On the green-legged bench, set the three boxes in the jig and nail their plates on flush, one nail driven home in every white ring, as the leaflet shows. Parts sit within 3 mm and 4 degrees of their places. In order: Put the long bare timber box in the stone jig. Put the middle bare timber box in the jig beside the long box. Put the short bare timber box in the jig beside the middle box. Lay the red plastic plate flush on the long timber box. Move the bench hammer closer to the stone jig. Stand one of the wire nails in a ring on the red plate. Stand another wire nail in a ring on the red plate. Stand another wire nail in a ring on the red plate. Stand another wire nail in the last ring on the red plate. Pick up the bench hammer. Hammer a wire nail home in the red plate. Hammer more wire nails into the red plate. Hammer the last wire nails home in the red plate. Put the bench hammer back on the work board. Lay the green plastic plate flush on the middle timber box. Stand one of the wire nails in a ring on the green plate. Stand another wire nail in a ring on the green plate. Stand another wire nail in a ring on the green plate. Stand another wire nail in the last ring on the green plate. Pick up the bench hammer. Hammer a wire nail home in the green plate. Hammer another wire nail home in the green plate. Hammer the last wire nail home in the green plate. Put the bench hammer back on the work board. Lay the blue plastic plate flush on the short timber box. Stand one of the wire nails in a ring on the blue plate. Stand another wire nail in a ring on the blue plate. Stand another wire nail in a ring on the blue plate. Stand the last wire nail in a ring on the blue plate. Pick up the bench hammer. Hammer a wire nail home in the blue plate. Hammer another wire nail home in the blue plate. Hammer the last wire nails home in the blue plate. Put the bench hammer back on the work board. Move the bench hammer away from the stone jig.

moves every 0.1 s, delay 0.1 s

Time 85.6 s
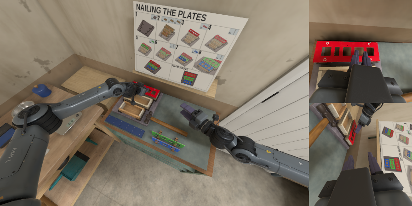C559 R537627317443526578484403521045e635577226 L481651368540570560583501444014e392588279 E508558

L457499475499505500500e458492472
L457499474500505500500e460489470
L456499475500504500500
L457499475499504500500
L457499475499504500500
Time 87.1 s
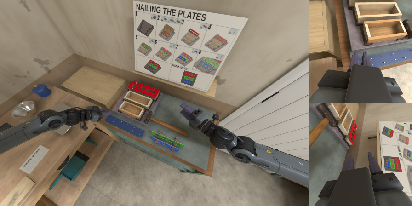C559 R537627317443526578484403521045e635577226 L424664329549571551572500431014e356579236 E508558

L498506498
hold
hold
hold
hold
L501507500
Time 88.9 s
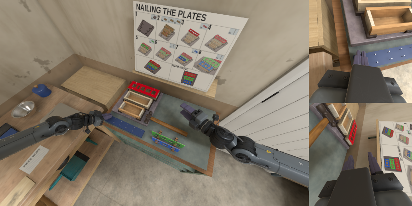C559 R537627317443526578484403521045e635577226 L423673328549571551571500430002e357583238 E508558

hold
hold
L500494500
L500488500
L500480502
L501474504
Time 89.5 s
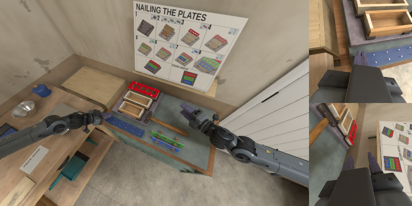C559 R537627317443526578484403521045e635577226 L423670328549571551572500430002e356582237 E508558

L504464508
L508460513500499500500
L515471525500497500500e506498517
L523485537500496499500e514503534
L528494543501496499500e519510539
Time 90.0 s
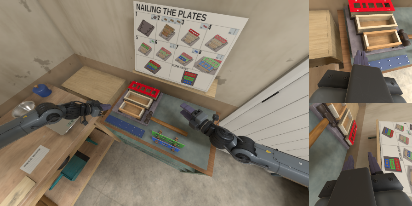C559 R537627317443526578484403521045e635577226 L428653337548570552574500432002e357578238 E508558

L528499544501495500500e522511539
L527501542501495500500
L527500543501495500500
L527500543501495499500
L527500543501495499500
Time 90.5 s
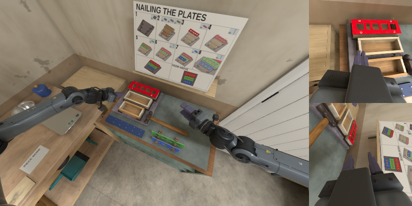C559 R537627317443526578484403521045e635577226 L443652361544569557579500439002e370584260 E508558

L527500542501494500500
L527500542501494500500
L527500543501495500500e542503530
L526500542501495500500e544501527
L522504536501496500500e542503522
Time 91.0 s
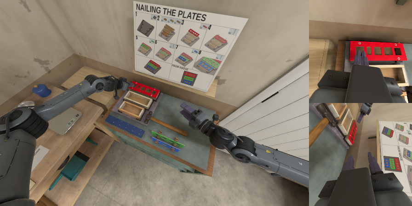C559 R537627317443526578484403521045e635577226 L460652387539568562585500448002e395588281 E508558

L516508529
L509508519501499500500
L505507511
L501504505
hold
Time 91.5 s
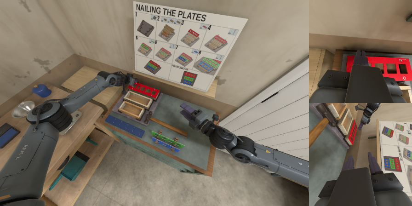C559 R537627317443526578484403521045e635577226 L465656397537567564586500449002e408590286 E508558

hold
hold
hold
L499503501
L499505501499499500500
L499505500
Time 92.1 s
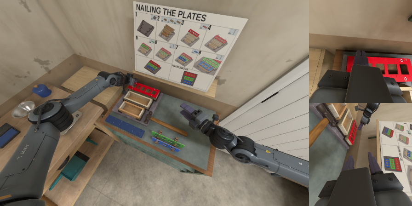C559 R537627317443526578484403521045e635577226 L465657397537567564586500450002e409590286 E508558

L500504499
L500504499
L500504499
L500506498499500501500
L499507497
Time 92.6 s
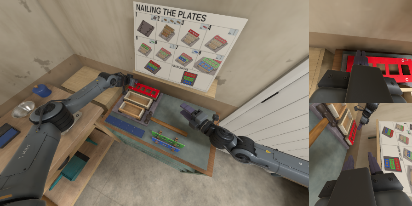C559 R537627317443526578484403521045e635577226 L465658397537568564587500450002e409591286 E508558

L499509497
L499510496
L500509496498500501500
L500509496
L500509496
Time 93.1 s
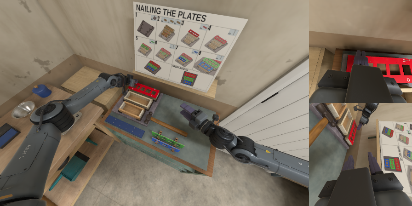C559 R537627318443526578484403521045e635577226 L465659397536568564587500450002e409592286 E508558

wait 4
L500507497
L500505498
L500504498499500500500
L500503499500500500512
hold
hold
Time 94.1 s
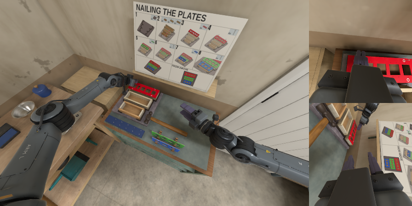C559 R537627317443526578484403521045e635577226 L465658397536568564587500450002e410591286 E508558

hold
hold
hold
hold
hold
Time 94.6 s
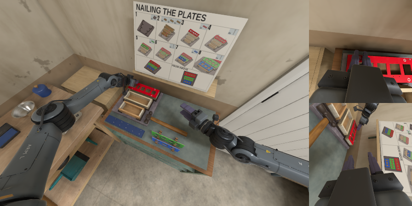C559 R537627317443526578484403521045e635577226 L465659397536568563587500450014e410592286 E508558

L500492500
L499485498
L495484488500501500500
L490487475499502500500
L484492463499504500500e457492482
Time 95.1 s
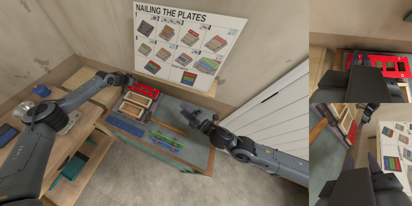C559 R537627317443526578484403521045e635577226 L462653391537568563586500449014e401589283 E508558

L481496456500505500500e453492476
L481498453499505500500
L481499452499505500500
L481498453499505500500
L481498453499505500500
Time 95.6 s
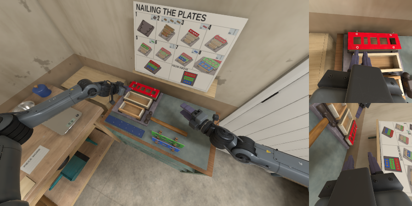C559 R537627317443526578484403521045e635577226 L452651366542569559581500442014e377586268 E508558

L481498453499505500500
L481499452499505500500
L481499452499505500500e473488464
L481499453499505500500e476485464
L481500453499506500500e478488461
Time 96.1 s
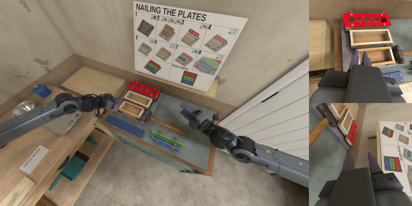C559 R537627317443526578484403521045e635577226 L441649340546570554576500435014e361580248 E508558

L482505454499505500500
L484519460500503500500
L487530468500502500500
L490534477
L493531485
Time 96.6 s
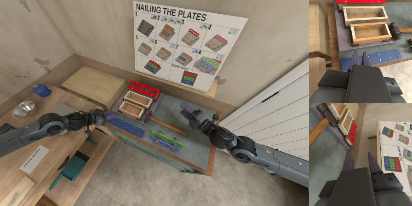C559 R537627317443526578484403521045e635577226 L433661320549571551572500431014e355578233 E508558

L496522491
L497513495
L499506497
L500502499
hold
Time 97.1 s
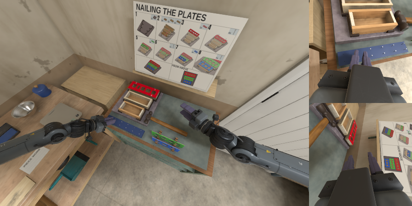C559 R537627317443526578484403521045e635577226 L432667317549571551572500431014e355579233 E508558

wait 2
L500503501
L499508501500501501500
L499510500
L499510500
L499509500
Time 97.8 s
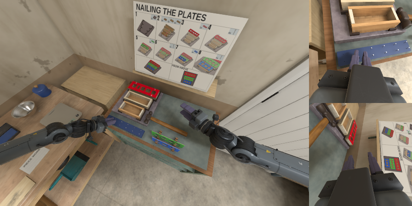C559 R537627317443526578484403521045e635577226 L432670317549571550572500430014e355580234 E508558

L500507500
hold
hold
L499500500500500500486
hold
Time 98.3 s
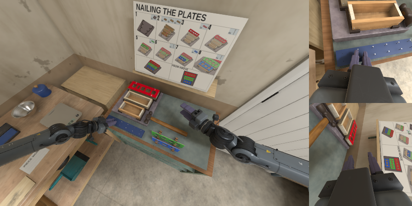C559 R537627317443526578484403521045e635577226 L432673317549571551572500430014e356582235 E508558

hold
hold
hold
hold
hold
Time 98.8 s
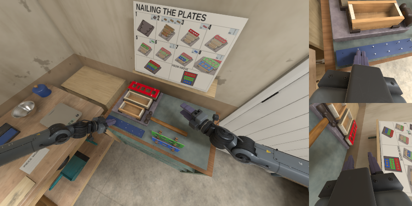C559 R537627317443526578484403521045e635577226 L432673317549571550572500430002e356581235 E508558

hold
L500495500
L501488501
L501480502
L502473503
L505464507
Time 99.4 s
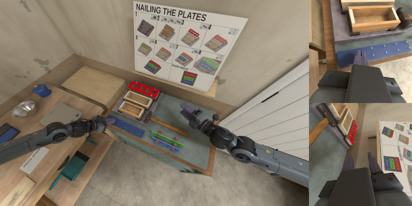C559 R537627317443526578484403521045e635577226 L432667318549571551572500430002e355579232 E508558

L511460511500499500500
L523471519500497500500
L536486526500496499500
L543495529501496499500e519513542
L543499529501495500500e523512544
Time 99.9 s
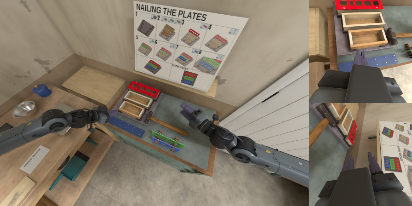C559 R537627317443526578484403521045e635577226 L442652326548571552574500433002e357580239 E508558

L541500528501495500500e527511543
L541500527500495500500
L542500528501495500500
L543500529501495499500
L542500528501495499500
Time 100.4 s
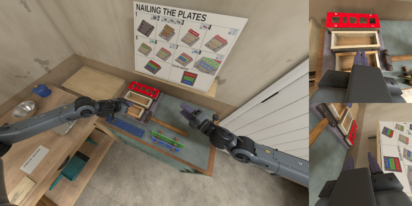C559 R537627317443526578484403521045e635577226 L465652342543570558580500440002e373586263 E508558

L541500528501495500500
L541500528501495500500e542505530
L540500527501495500500
L533504526
L524508522500498500500
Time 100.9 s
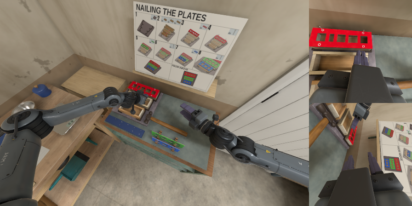C559 R537627317443526578484403521045e635577226 L490653359537569562586500448002e399592282 E508558

L513508516
L505507510
L501504505
hold
hold
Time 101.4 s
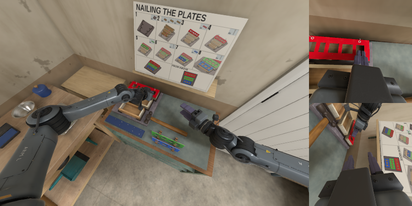C559 R537627317443526578484403521045e635577226 L496656366537569563586500449002e405593284 E508558

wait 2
L500502500500499499500
L500504500
L500504499
L500503499
L499502500
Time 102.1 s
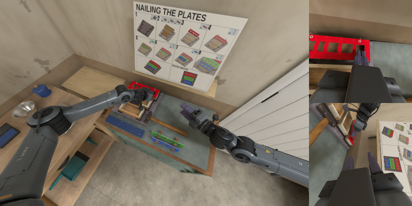C559 R537627317443526578484403521045e635577226 L496657366537568563587500450002e405594284 E508558

L499504499
L499505499499500501500
L499506498
L499508498
L499509497
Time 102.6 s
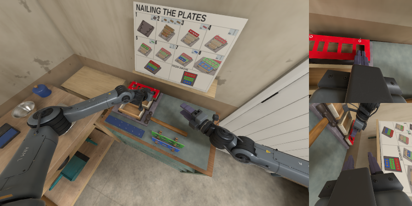C559 R537627318443526578484403521045e635577226 L496658365537568563587500450002e405595284 E508558

L499509497
L499509497498501502500
hold
hold
L499509497499500501500
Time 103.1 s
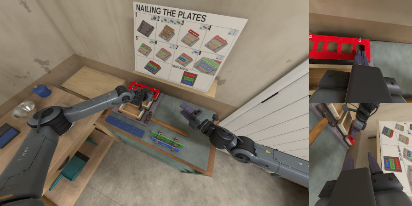C559 R537627318443526578484403520045e635577226 L496658365537568563586500450002e405595284 E508558

hold
hold
L499507497
L499505498499500501500
L500504499499500500500
L500503499500500500512e500497501
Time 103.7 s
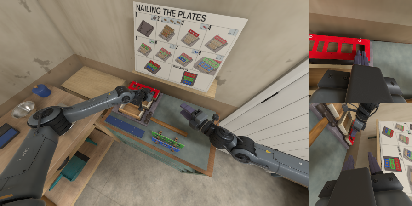C559 R537627318443526578484403521045e635577226 L496658365537568563587500450002e405595284 E508558

hold
hold
hold
hold
hold
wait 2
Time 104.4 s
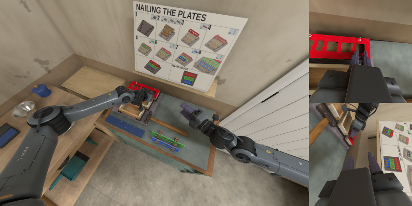C559 R537627317443526578484403521045e635577226 L496659365537568563586500450014e405594284 E508558

L500492500
L498485499
L488484494499501500500
L476488486499503500500
L465491479500504500500
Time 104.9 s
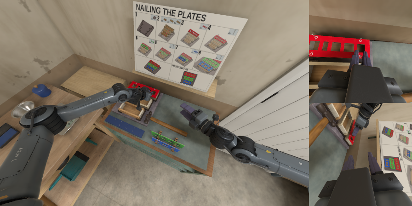C559 R537627317443526578484403521045e635577226 L490652362538569562585500448014e398591282 E508558

L459496475499505501500
L457499474499506501500e457490473
L457499474499506500500e458488470
L456499473499505500500
L456498473499505500500
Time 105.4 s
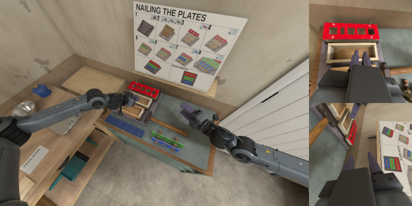C559 R537627317443526578484403521045e635577226 L467650348543570557580500440014e375586266 E508558

L456498474499506500500
L457499474500506500500
L457500474500505500500
L459504473499505500500
L467517474499504500500
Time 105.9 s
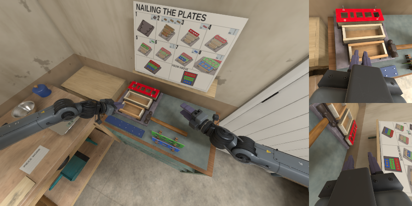C559 R537627317443526578484403521045e635577226 L445650334548570553574500433014e362581248 E508558

L476530477
L486534481500501500500
L492532485
L495523490
L497514494
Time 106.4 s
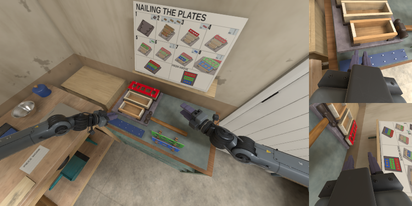C559 R537627317443526578484403521045e635577226 L435666323549570551572500431014e357581237 E508558

L498506498
hold
hold
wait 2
L501506500
L500513501500500501500
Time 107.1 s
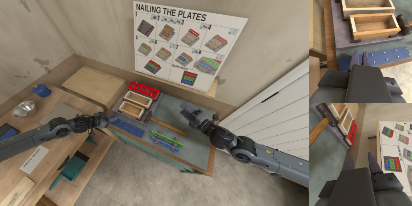C559 R537627317443526578484403521045e635577226 L434668322549570551572500431014e357582237 E508558

L500513501
L500510501
L500506500
hold
hold
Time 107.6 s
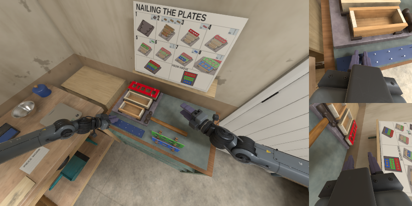C559 R537627317443526578484403521045e635577226 L435673323549571551572500431014e358584239 E508558

L500499500500500500486
hold
hold
hold
hold
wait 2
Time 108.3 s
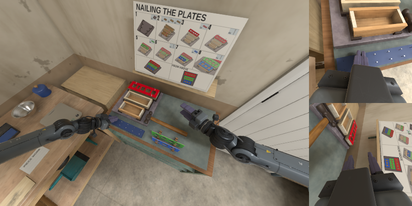C559 R537627317443526578484403521045e635577226 L435673323549571551572500431002e358584239 E508558

hold
L500495500
L500487501
L501478502
L502471504
L504462511
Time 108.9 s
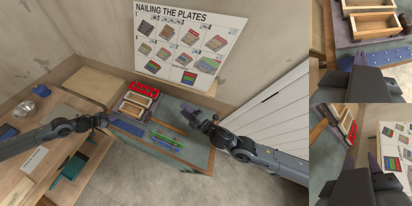C559 R537627317443526578484403521045e635577226 L435668323549571551572500431002e357582238 E508558

L508460520500499500500e502492508
L514473534500496500500e510498525
L518489546500494499500
L521498550501493499500
L521500550501493500500
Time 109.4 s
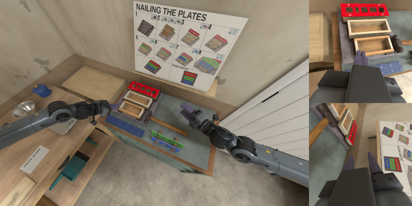C559 R537627317443526578484403521045e635577226 L441652341546570554576499435002e363582251 E508558

L520500550501493500500
L519500551501493500500
L520500550501493500500e534506536
L519501549501493500500e536503534
L517504543501494500500
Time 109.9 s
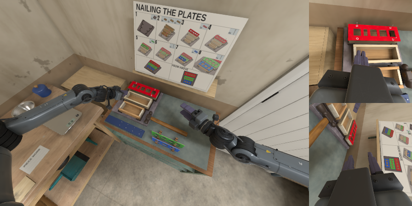C559 R537627317443526578484403521045e635577226 L453652368539569560584500446002e381586271 E508558

L514507535501496500500
L509509523
L505508513
L502506505
hold
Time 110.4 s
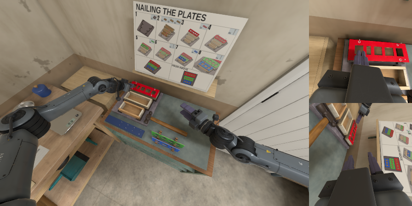C559 R537627317443526578484403521045e635577226 L459656383536569563586500450002e392589279 E508558

hold
hold
hold
L499501500
L498503500
L499504500
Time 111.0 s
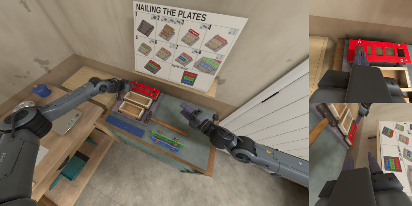C559 R537627317443526578484403521045e635577226 L458657383536569563586500450002e392590279 E508558

L500503500
L500503499
L500504499499500500500
L499505498
L499507497
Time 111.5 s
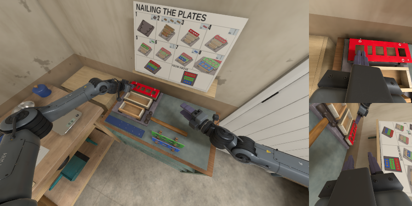C559 R537627317443526578484403521045e635577226 L458657383537569563586500450002e392590278 E508558

L499508497499500501500
L499509496
R500500499 L499510496498500501500
L499510496
hold
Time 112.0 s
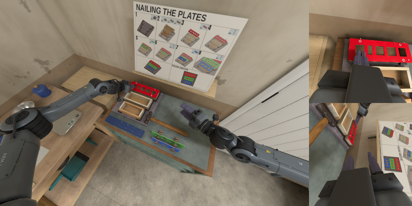C559 R537627318443526578484403521045e635577226 L458658382537569563586500450002e392590278 E508558

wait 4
L499508497
L499505498499500501500
L499504498
L500502499500500500512
hold
hold
hold
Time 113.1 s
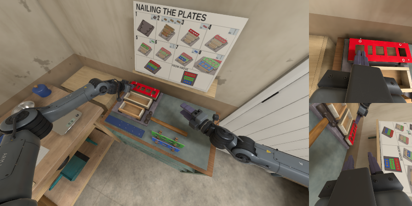C559 R537627317443526578484403521045e635577226 L458658382537569563587500450014e392591278 E508558

hold
hold
L500492500
L500485499499501500530
L504483494498505503500
